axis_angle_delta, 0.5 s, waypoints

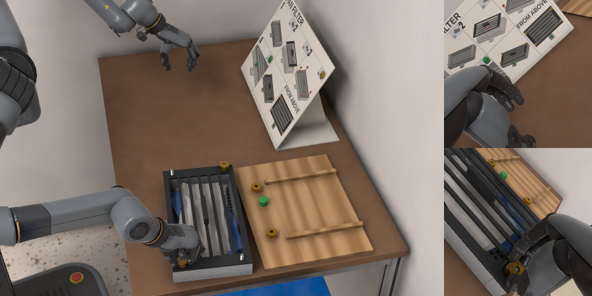R 322 -474 67, 0 2 -100, 100 -2 0, 16, tips 14 29 123, 25 61 124, 6 64 124, -14 42 56. L 573 130 156, -1 2 -100, -95 33 2, 46, tips 17 -16 124, 26 -78 125, 6 -78 125, -15 -78 121. Base. Camera -23 -1447 1307, 32 68 -66, 90 -43 -1

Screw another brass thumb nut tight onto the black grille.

right position: 0.1 0.1 0.3; rotation: -0.01 0.00 -1.00 36.8; gripper: 0.2; thumb: 0.8 3.2 -1.3; index: -0.2 -1.6 -0.6; middle: 0.0 -1.6 -0.8; ring: 0.0 0.1 0.0
left position: 0.0 0.1 -0.1; rotation: -0.97 0.23 0.05 0.1; gripper: 4.6; thumb: 0.0 0.1 0.0; index: 0.0 0.0 0.0; middle: 0.0 0.0 -0.1; ring: 0.0 0.0 0.0
base: 0.0 0.0 0.0
